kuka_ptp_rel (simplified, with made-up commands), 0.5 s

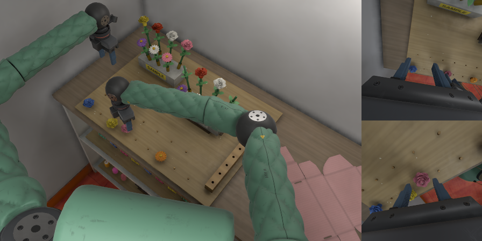R joints 74 -10 -98 72 -104 81 -55, 670 383 875, 0 0 -100, -66 -75 0, 55. L joints 69 58 -69 84 78 -91 2, 857 521 1012, 0 0 -100, -36 -93 0, 55. Torso joints 776. Base. Camera 6 -60 2017, 54 17 -83, 31 -95 0

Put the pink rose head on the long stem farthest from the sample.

R: PTP_REL {A1 -0.80, A2 -0.27, A3 -0.62, A4 -0.82, A5 -0.50, A6 -0.78, A7 -0.27}
